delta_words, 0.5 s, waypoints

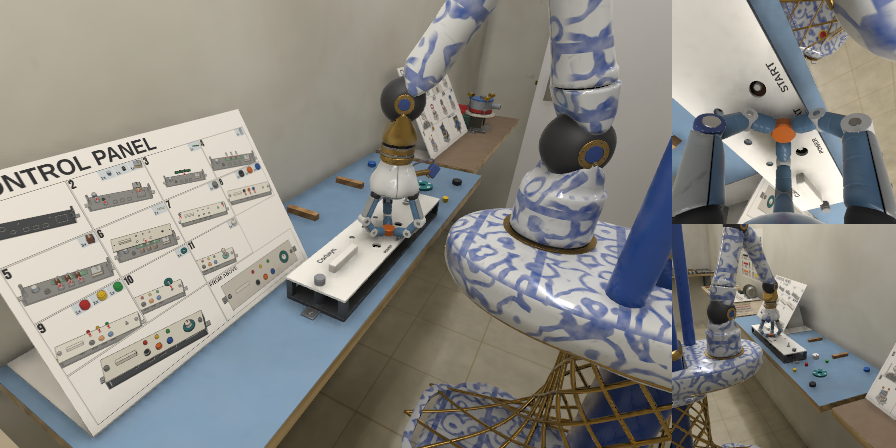R 114 387 682, 0 100 0, -2 0 -100, 21, tips 0 -19 132, 16 8 132, -16 9 131. Base. Camera 433, 2 48 88, 100 -3 0

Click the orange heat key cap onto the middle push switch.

R down 6 close 14t500507496i489494493m510492492 B500500500
